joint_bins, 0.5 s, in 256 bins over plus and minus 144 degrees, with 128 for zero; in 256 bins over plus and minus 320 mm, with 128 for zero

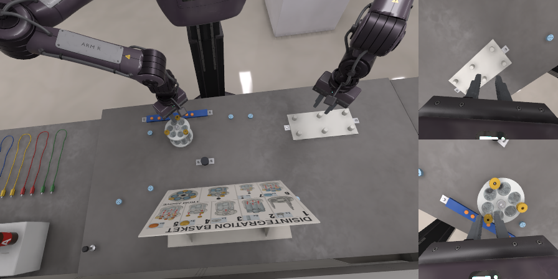R joints 97 44 -124 127 -63 -13 -47, 327 -166 101, 0 0 -100, 58 -82 0, 25. L joints 112 67 -128 111 -71 2 -99, 420 337 157, 0 0 -100, -77 -64 0, 30. Torso joints 816. Base. Camera 746 -42 790, -40 -2 -92, 14 99 -9

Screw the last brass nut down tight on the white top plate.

130 127 126 128 129 128 76 0 128 128 128 128 128 128 128 69 128 128 128 128
